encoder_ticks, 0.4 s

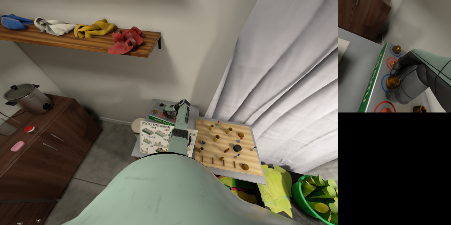R joints 15 37 42 38 -67 -78, 721 -30 878, 0 0 -100, 63 78 0, 41, tips 19 25 149, 31 86 150, 8 86 150, -13 48 79. Torso joints 793. Base. Camera 104 30 1767, 60 -6 -80, -7 -100 2
2224,2466,2527,2482,1281,1159,41,19,25,149,31,86,150,8,86,150,-13,48,79,793,0,0,2048

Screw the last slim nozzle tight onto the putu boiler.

2222,2455,2548,2476,1288,1186,30,19,32,148,31,82,149,8,81,149,-13,48,79,793,0,0,2048
